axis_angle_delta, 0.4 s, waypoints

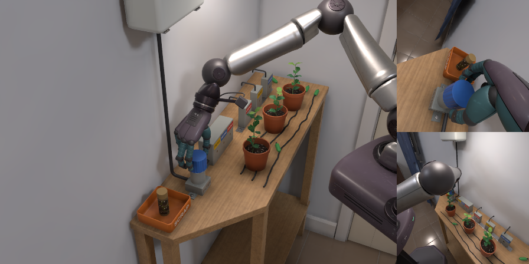R 408 385 107, 0 -1 -100, -30 95 -1, 59, tips 15 10 124, 24 83 126, 6 84 125, -10 40 66, -22 39 59. Camera -359 847 851, 69 -42 -59, -55 -84 -4

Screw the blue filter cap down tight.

position: -0.1 0.0 -0.1; rotation: 0.03 0.02 1.00 24.0; gripper: 3.1; thumb: 0.0 1.3 -0.1; index: 0.0 -1.0 0.0; middle: 0.0 -1.1 0.0; ring: 0.0 0.0 0.0; little: 0.1 0.0 -0.1
